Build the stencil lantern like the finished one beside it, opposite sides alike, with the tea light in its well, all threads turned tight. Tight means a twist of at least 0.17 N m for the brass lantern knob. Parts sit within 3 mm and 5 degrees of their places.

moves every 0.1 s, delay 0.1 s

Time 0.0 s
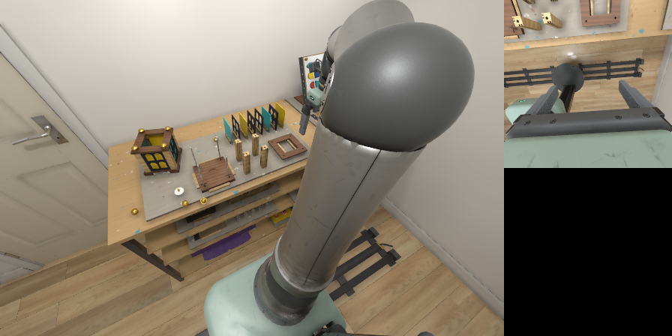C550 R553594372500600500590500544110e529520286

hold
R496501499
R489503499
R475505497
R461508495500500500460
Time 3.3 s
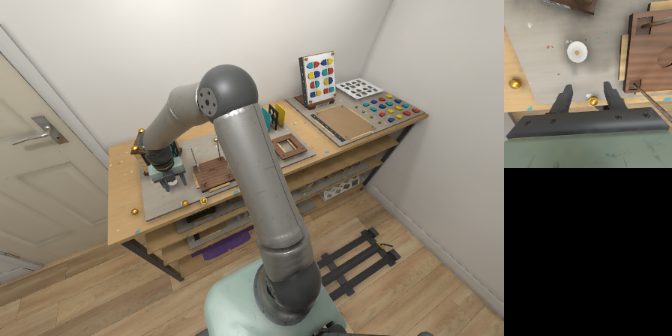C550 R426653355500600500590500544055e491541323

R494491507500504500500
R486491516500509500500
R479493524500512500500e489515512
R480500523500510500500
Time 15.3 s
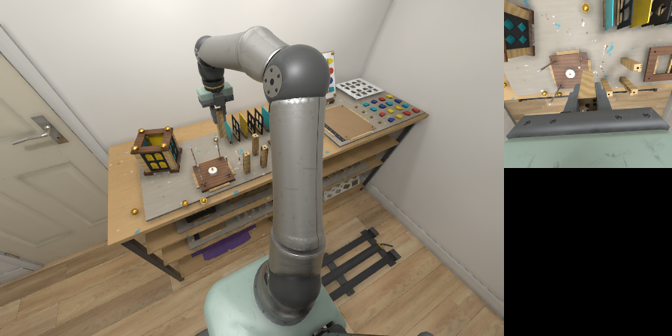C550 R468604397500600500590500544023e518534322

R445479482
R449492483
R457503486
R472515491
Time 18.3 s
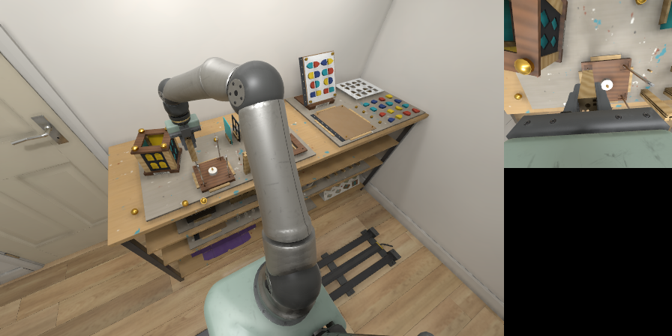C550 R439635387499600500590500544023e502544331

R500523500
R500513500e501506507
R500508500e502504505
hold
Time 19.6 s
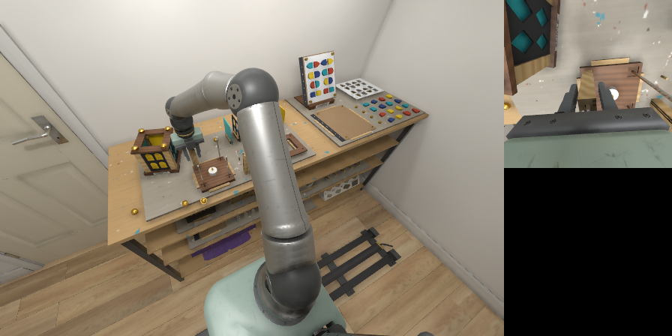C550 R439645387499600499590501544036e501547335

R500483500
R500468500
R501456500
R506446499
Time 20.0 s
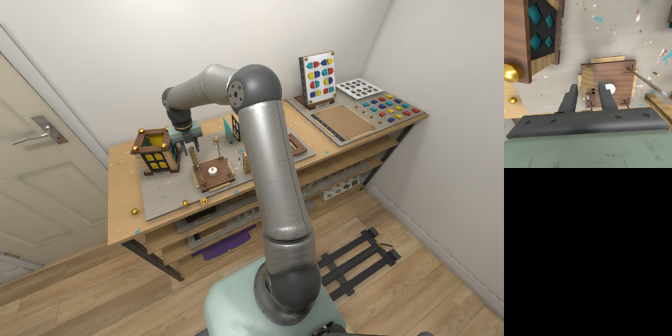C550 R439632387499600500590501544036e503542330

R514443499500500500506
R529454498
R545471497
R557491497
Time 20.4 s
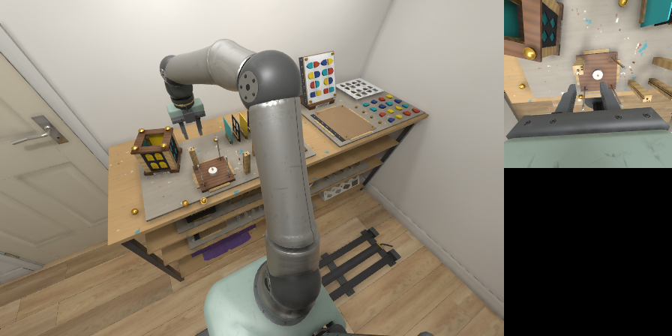C550 R452612386499600500590501544042e511534320

R562506496500500499500
R562516497e526488481
R560521497
R556525497
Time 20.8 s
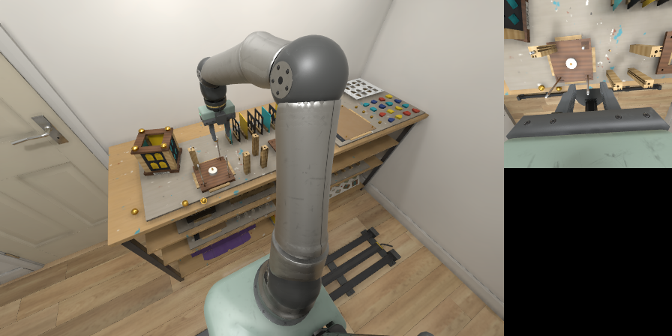C550 R475616385500600500590500544042e520529313

R547526496
R534526498
R521524499
R509519500
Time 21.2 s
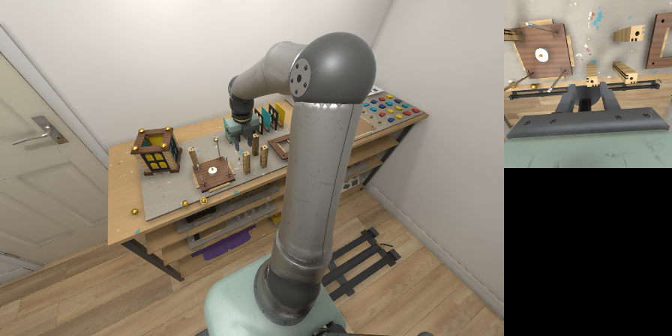C550 R494628384500600500590500544042e526527310

R502513500
hold
hold
R500500500
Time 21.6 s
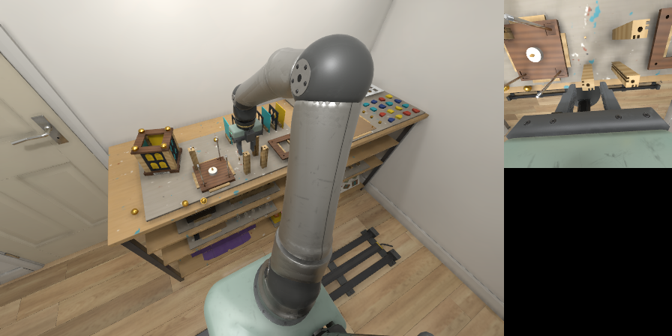C550 R495632384500600500590500544042e527528312

hold
R500502500
R500513500
R500525500
R500530501
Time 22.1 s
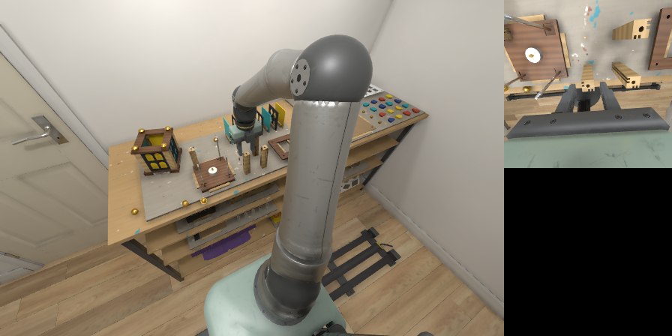C550 R495635384500600500590500544042e527529314

R500528500
R500520500
R500511500
R500505500
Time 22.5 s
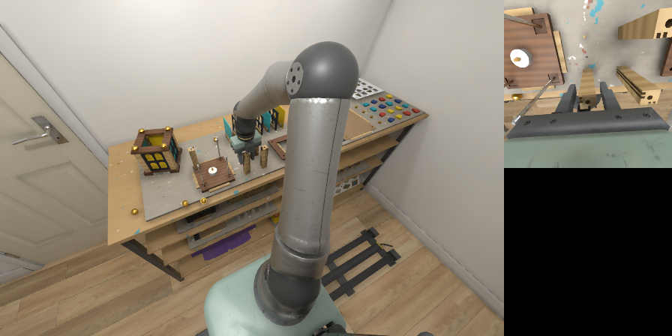C550 R495647384500600500590500544042e526533320

hold
hold
R500499500500500500460
R500500500500500500460
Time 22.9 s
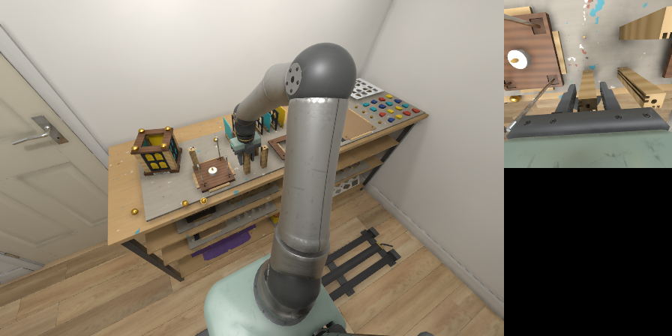C550 R495648384500600500590500544042e526533320

R500500500500500500460
hold
hold
hold
R500493500
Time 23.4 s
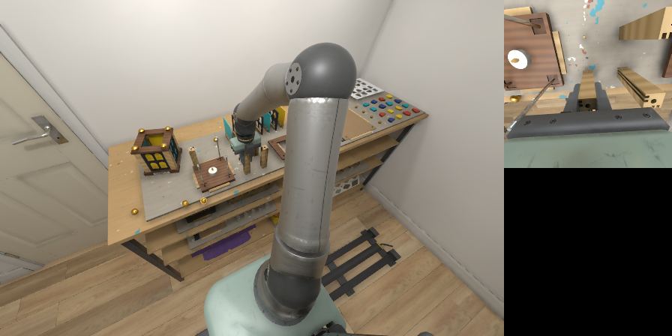C550 R495648384500600500590500544023e526533320

R500483500
R497469501
R492457504
R481449509e497494488
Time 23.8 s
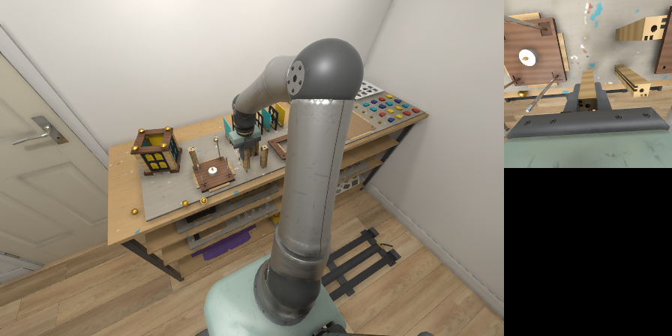C550 R493635385500600500590500544023e526529314

R470448515
R461452520
R456457521
R459464520
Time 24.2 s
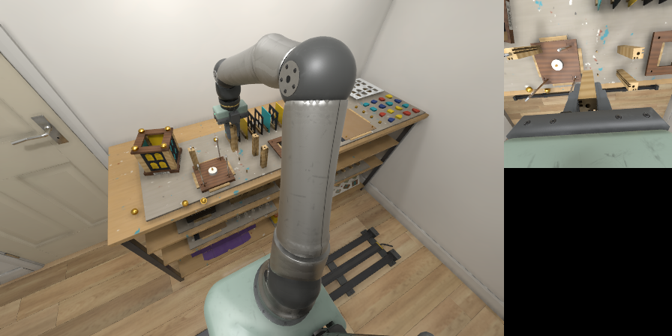C550 R478613392500600500590500544023e521531317

R464472518
R471482515
R478491511
R489501506
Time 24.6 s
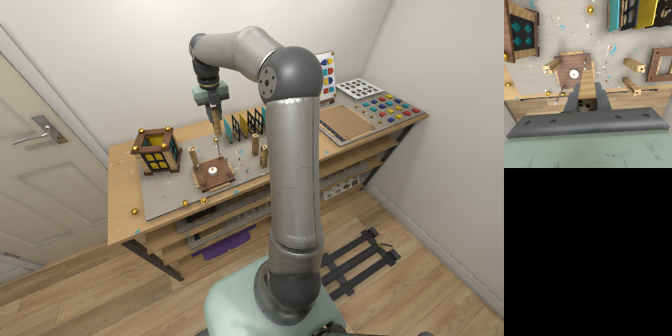C550 R466605398500600499590500544023e516535323

R497507502
R500506500
R500502500
hold
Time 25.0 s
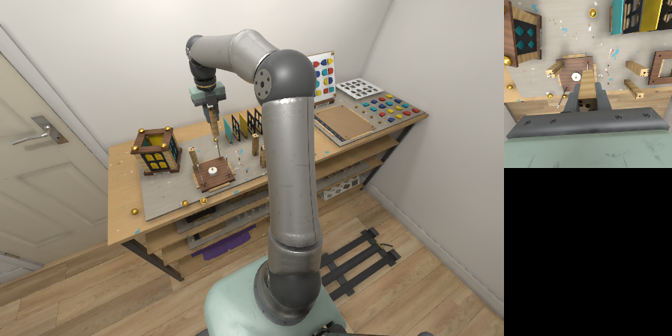C550 R464606399500600500590500544023e514536325

hold
R501504500
R501509500
R500511500
R500511500
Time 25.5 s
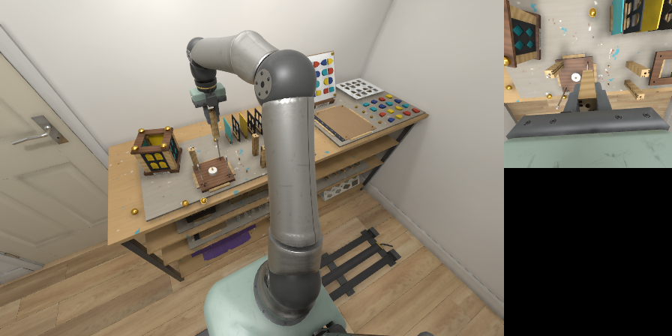C550 R464609399500600500590500544023e514537326

R500509500
R500507500
R500504500
R500502500
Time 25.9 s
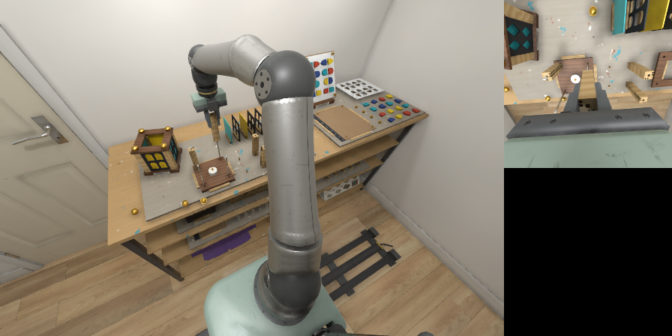C550 R464612399500600500590500544023e514537326

R500503500
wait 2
R499502501
R499501501
R499501500
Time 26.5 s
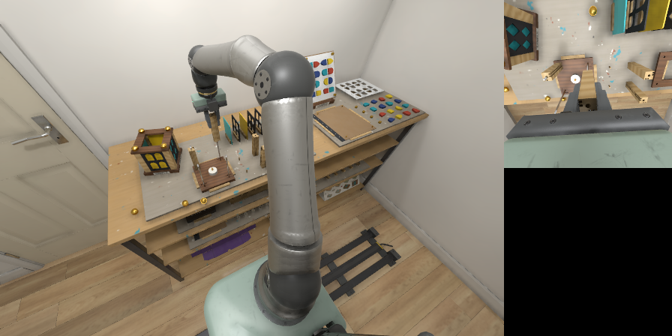C550 R464612399500600499590500544023e514537326

R499501499
R500501498
R501501498
R502500500
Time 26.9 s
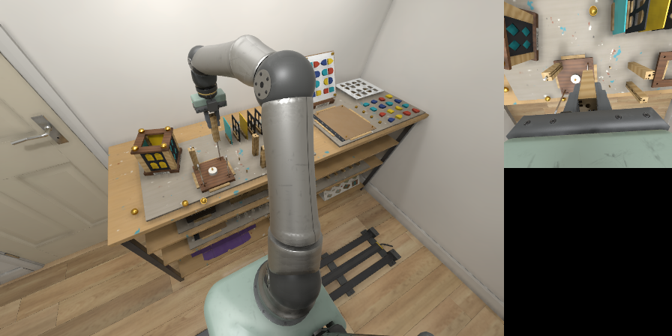C550 R464613399500600500590500544023e514537326

R502499502
R500500502
R499501501
R499501500
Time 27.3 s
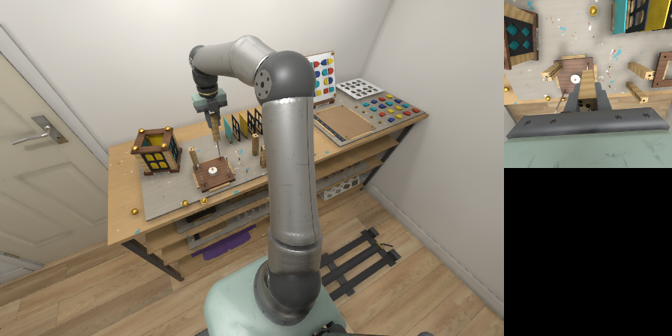C550 R464613399500600499590500544023e514537326

hold
R500501500
hold
hold
hold
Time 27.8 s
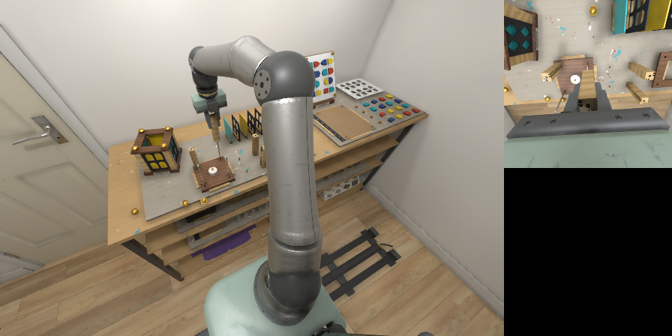C550 R464613399500600500590500544023e514537326

R500510500
R500522500
R500535500e502507510
R500544500e502510513
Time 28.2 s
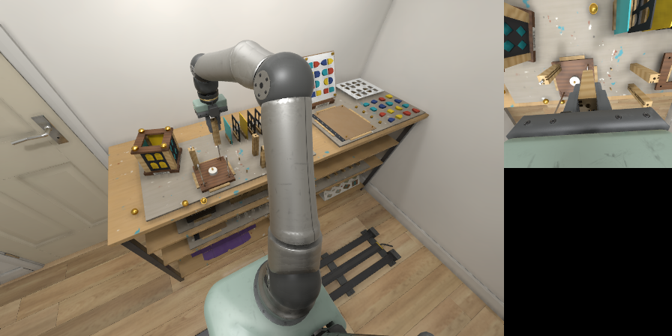C550 R464620399500600500590500544023e514538327

R500547500
R500544500
R500533500
R500522500
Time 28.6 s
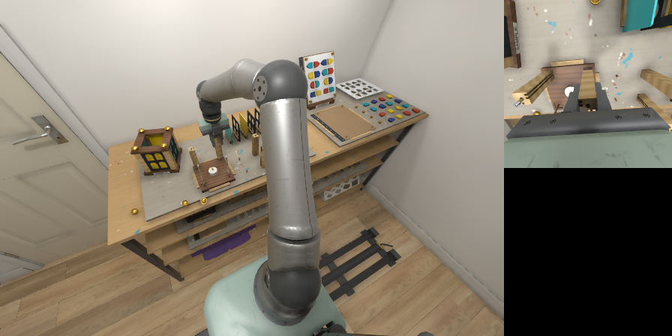C550 R464640399500600500590500544023e514544334

R500513500
R500507500
R500503500
hold
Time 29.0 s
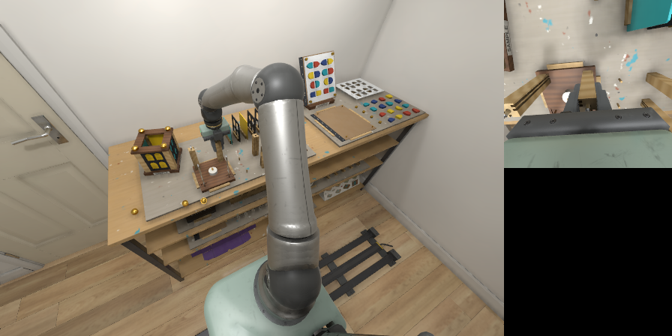C550 R464644399500600500590500544023e513545335

hold
R500501500500500500513
hold
hold
hold
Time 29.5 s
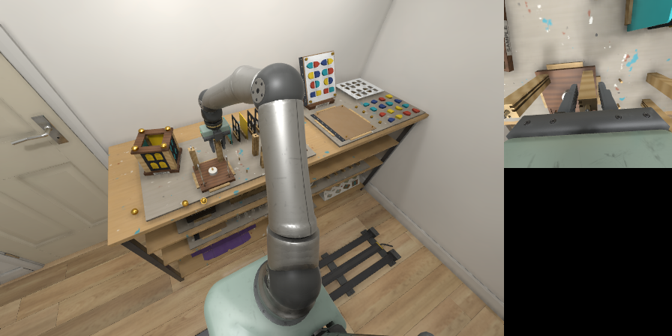C550 R464645399500600500590500544036e513545336

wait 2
R499493500
R500485500
R500472500
R502460501
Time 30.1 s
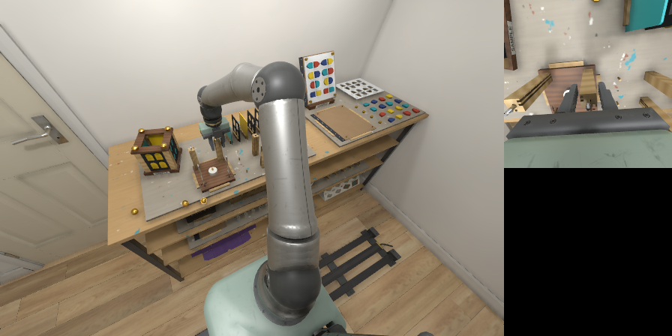C550 R464638399500600500590500544036e514543333

R509452502
R519451506500500500506
R534465511e518492491
R547482515500499500500
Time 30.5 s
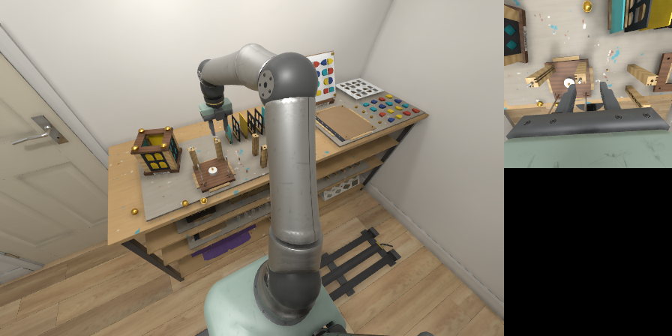C550 R472619402500600500590500544042e519537328

R555499518
R556510517
R551518516
R543521513
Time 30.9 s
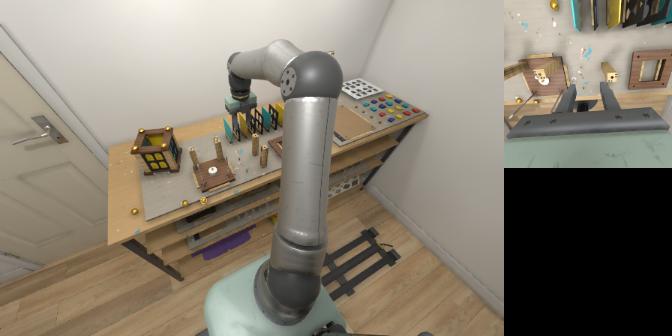C550 R496622409500600500589500545042e528538328

R529523509
R517523505
R507518502
R502512501
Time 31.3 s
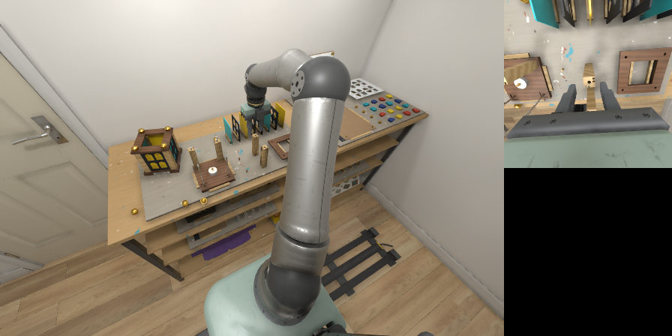C550 R505631412500600500589500545042e531541331

hold
R499502500
hold
hold
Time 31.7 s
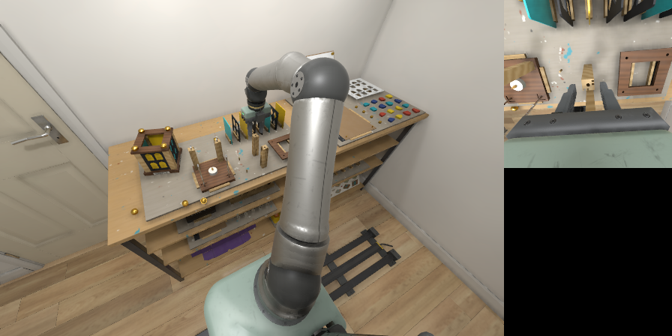C550 R505632412500600500589500545042e531541332

R500513501
R500526501e504509510
R500531500
R501527499500499500500
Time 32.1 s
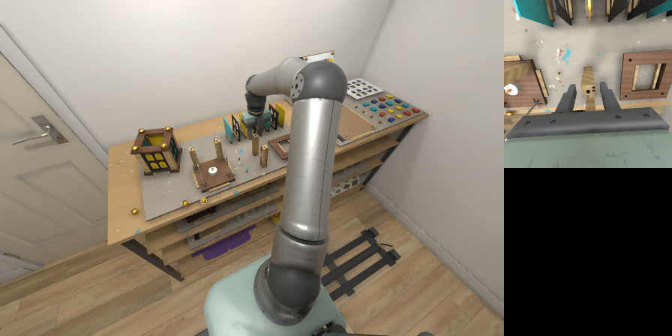C550 R505642412500600500589500545042e532544335

R500519500
R500512500
R500505500
hold
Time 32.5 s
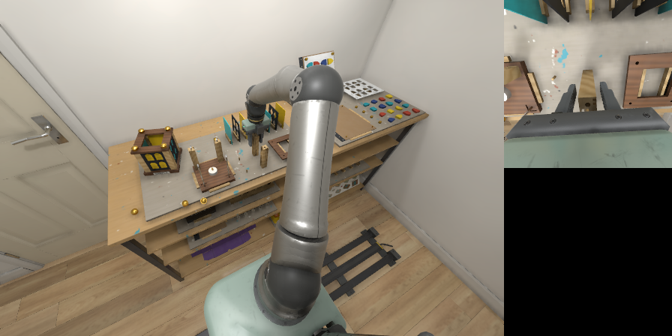C550 R505648412500600500589500546042e532546337

hold
R500499500500500500460
R500499500500500500460
R500500500500500500475
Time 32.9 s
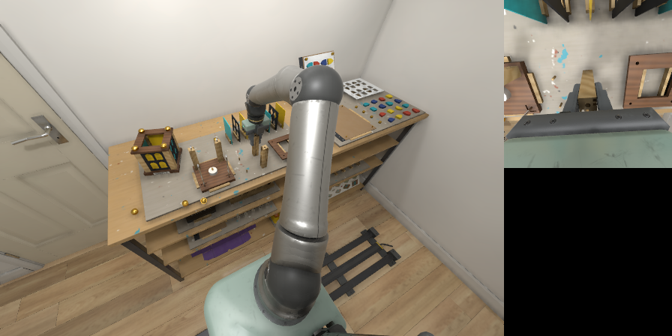C550 R505647412500600500589500546023e532546337

hold
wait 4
R500494500
R499485500
R498472498500497500500
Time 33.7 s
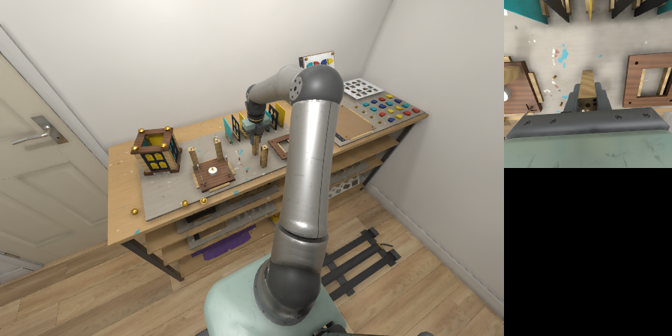C550 R505644412500600500589500546023e532545336

R495461495500491500500
R488452488500481500500
R479450480500473500500
R470456472500468500500
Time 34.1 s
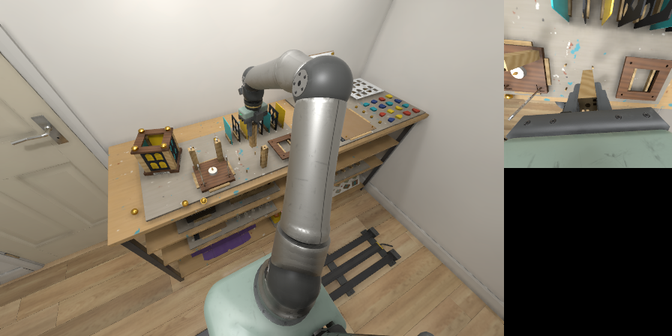C550 R499625407500600500574500568023e531538327

R464463467500465500500
R461469464499464499500e495485478
R459474462499464499500e495488480
R458478461500464500500
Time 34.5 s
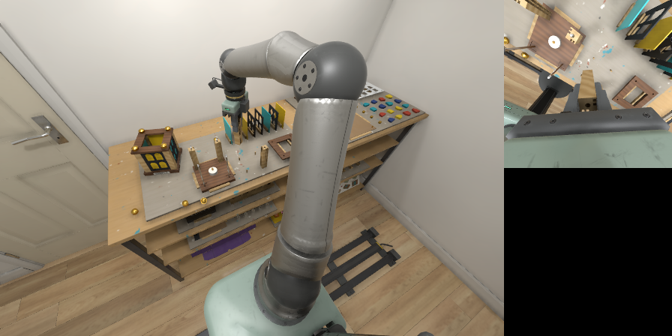C550 R482611391501600500528499596023e528531316

R457480460500465501500
R456482459499465500500
R457484460499466500500
R461489464500473500500
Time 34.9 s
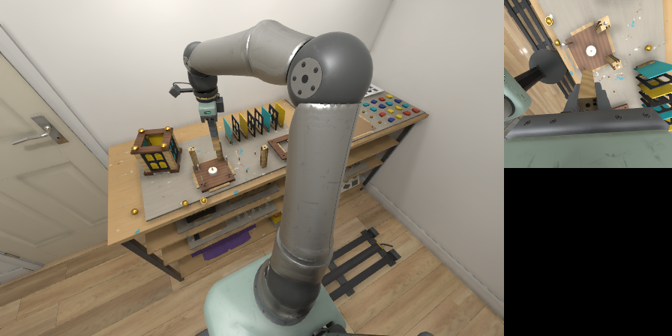C550 R463602374500600500475500597023e524527308

R466494468500481500500
R475504477499489500500
R484511485499495501500
R492513493500498501500
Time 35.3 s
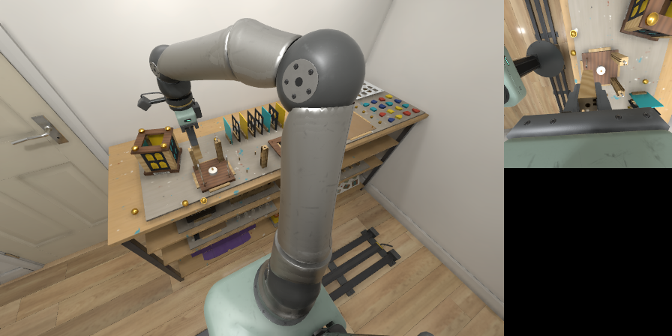C550 R452603363500600500456500590023e521526307

R497510498
hold
R501502501
hold
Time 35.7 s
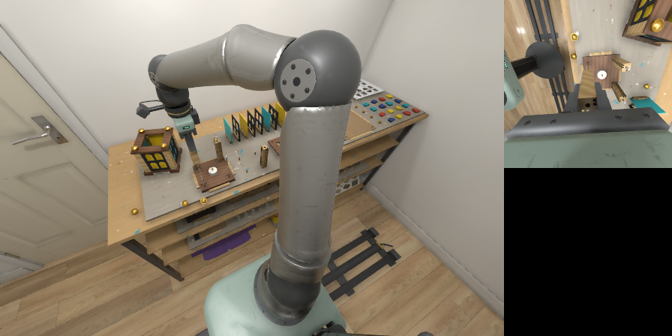C550 R451606362500600500455500590023e520526308

R500500500
R500500500
R500504500
R500509500e502503507
R500511500
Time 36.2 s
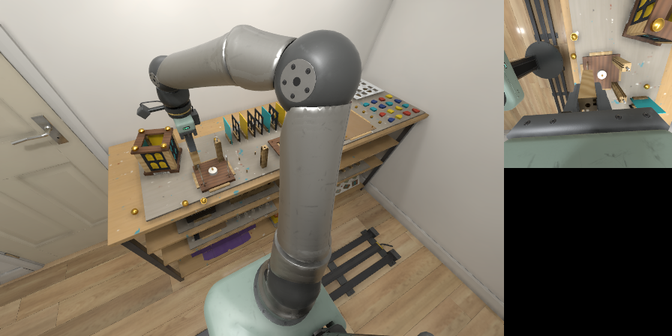C550 R451608362500600500455500590023e521527309

R501510500
R500508500
R500507500
R500505500
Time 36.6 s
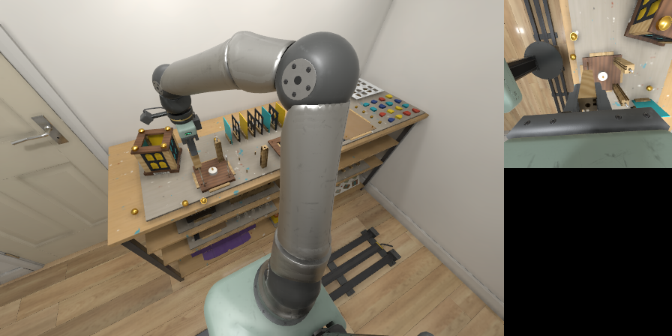C550 R451612362500600500455500590023e521527310

R500502500
hold
hold
R500510500
